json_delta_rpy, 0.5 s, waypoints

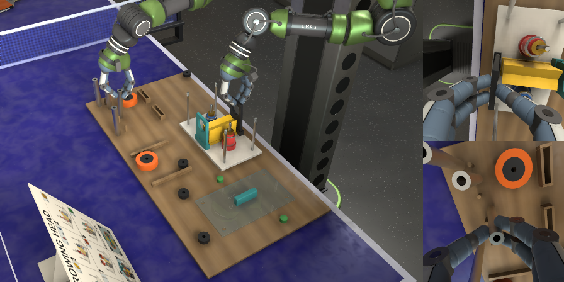R 568 -146 102, 0 0 -100, -99 14 0, 5, tips 0 -12 144, 12 9 146, -12 11 147. L 306 96 129, -8 4 -100, 100 1 -8, 2, tips 0 10 145, 12 -9 146, -12 -10 146. Base. Camera 948 938 901, -42 -62 -66, -84 54 2

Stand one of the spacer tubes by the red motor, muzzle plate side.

{"right": {"position": {"x": 0.0, "y": -0.1, "z": 0.2}, "grip": 0.00, "thumb": {"thumb_x": 0.0, "thumb_y": 8.5, "thumb_z": -3.3}, "index": {"index_x": 0.0, "index_y": -8.4, "index_z": -3.3}, "middle": {"middle_x": 0.0, "middle_y": -9.2, "middle_z": -3.4}}, "left": {"position": {"x": -0.4, "y": 4.3, "z": -4.7}, "rotation": {"roll": -1.5, "pitch": -0.1, "yaw": 0.1}, "grip": 0.00, "thumb": {"thumb_x": 0.0, "thumb_y": -14.5, "thumb_z": -7.2}, "index": {"index_x": 0.0, "index_y": 14.6, "index_z": -6.8}, "middle": {"middle_x": 0.0, "middle_y": 14.6, "middle_z": -6.9}}, "base": {"forward": 0.0, "left": -0.1, "turn_left": 0.0}}
